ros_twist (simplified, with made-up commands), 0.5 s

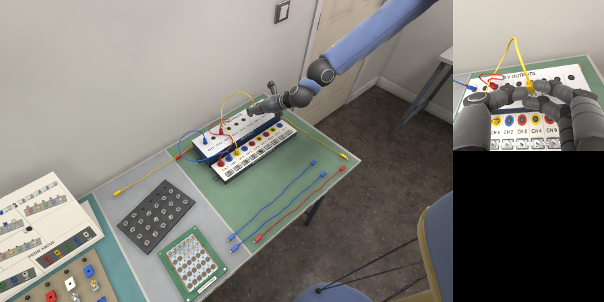R 563 -680 179, 60 -40 -69, -70 -68 -22, 0, tips 0 -11 159, 15 16 162, -15 0 156. Base. Camera 494 119 921, 15 -60 -79, -98 -20 -4

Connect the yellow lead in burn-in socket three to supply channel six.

twist: {linear: {x: 0.022, y: -0.013, z: -0.092}, angular: {x: 0.00, y: -0.03, z: 0.00}}
gripper: {position: 0.000}
thumb: {thumb_x: 0.000, thumb_y: 0.000, thumb_z: 0.000}
index: {index_x: 0.000, index_y: 0.000, index_z: 0.000}
middle: {middle_x: 0.000, middle_y: 0.000, middle_z: 0.000}
cmd_vel: {linear: {x: 0.000, y: 0.000}, angular: {z: -0.002}}
